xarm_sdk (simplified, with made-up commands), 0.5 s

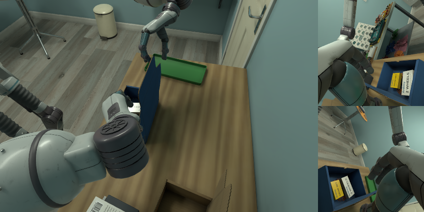R 757 -152 1039, 17 50 -85, -70 67 26, 60, tips 21 18 153, 30 98 154, 6 98 155. L 760 155 1040, 17 -49 -85, 68 69 -26, 61, tips 21 -17 153, 30 -98 155, 6 -98 155. Base. Camera 915 -472 1529, -14 61 -78, 97 22 0
right.set_servo_cartesian([757.5, -151.9, 1039.0, 163.3, 27.2, -141.9])
right.set_gripper_position(430)
right.move_thumb(20.9, 17.7, 153.0)
right.move_index(30.3, 98.3, 154.3)
right.move_middle(5.7, 98.4, 154.5)
left.set_servo_cartesian([759.6, 155.1, 1040.0, -163.3, 26.9, 142.9])
left.set_gripper_position(433)
left.move_thumb(21.3, -17.4, 153.5)
left.move_index(30.0, -98.5, 154.9)
left.move_middle(5.7, -98.4, 154.5)
base.move(0.0, 0.0, 0.0)

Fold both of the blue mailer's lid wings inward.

right.set_servo_cartesian([766.4, -124.2, 995.8, 162.1, 27.4, -150.8])
right.set_gripper_position(431)
right.move_thumb(21.0, 18.3, 153.0)
right.move_index(30.3, 97.8, 154.2)
right.move_middle(5.7, 98.7, 154.6)
left.set_servo_cartesian([768.8, 130.3, 996.3, -161.9, 27.1, 151.9])
left.set_gripper_position(427)
left.move_thumb(20.9, -17.8, 153.5)
left.move_index(30.0, -98.0, 154.9)
left.move_middle(5.7, -97.9, 154.5)
base.move(0.2, 0.0, 0.0)
